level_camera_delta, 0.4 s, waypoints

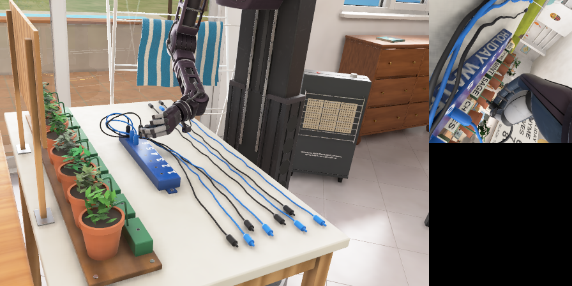R -157 448 1064, -95 22 -24, 24 -1 -97, 8, tips 14 29 104, 18 49 105, 4 48 104, -8 36 47, -19 35 43. Base. Camera 536, 4 40 92, 100 -9 0

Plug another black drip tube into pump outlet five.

R502522500509500508492t502525489i499488495m500491495r500500500l500500500 B500500500
